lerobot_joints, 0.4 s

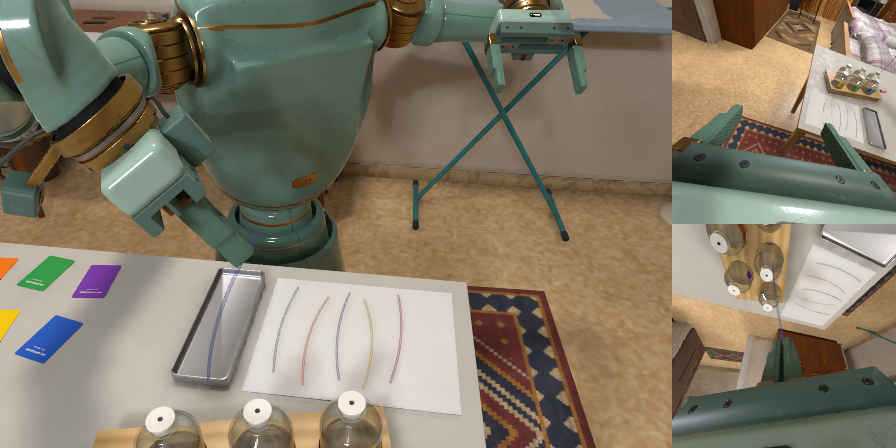R joints 115 48 -68 62 -114 120 77, 647 -329 278, 21 49 -84, -97 17 -15, 3. L joints 78 70 -33 138 97 -81 -121, 513 211 268, 72 -45 -53, -52 -86 2, 110. Torso joints 178. Camera 974 -434 544, -68 43 -59, 53 85 0
{"right_j1.pos": 115.1, "right_j2.pos": 48.2, "right_j3.pos": -67.5, "right_j4.pos": 61.6, "right_j5.pos": -114.0, "right_j6.pos": 119.7, "right_j7.pos": 76.8, "right_grip.pos": 2, "left_j1.pos": 78.3, "left_j2.pos": 69.6, "left_j3.pos": -33.2, "left_j4.pos": 138.4, "left_j5.pos": 97.4, "left_j6.pos": -80.8, "left_j7.pos": -121.0, "left_grip.pos": 100, "t1.pos": 177.7}

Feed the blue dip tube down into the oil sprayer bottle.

{"right_j1.pos": 113.2, "right_j2.pos": 51.7, "right_j3.pos": -64.7, "right_j4.pos": 52.5, "right_j5.pos": -111.1, "right_j6.pos": 119.1, "right_j7.pos": 79.0, "right_grip.pos": 5, "left_j1.pos": 78.3, "left_j2.pos": 69.6, "left_j3.pos": -33.2, "left_j4.pos": 138.4, "left_j5.pos": 97.4, "left_j6.pos": -80.9, "left_j7.pos": -120.9, "left_grip.pos": 100, "t1.pos": 177.7}
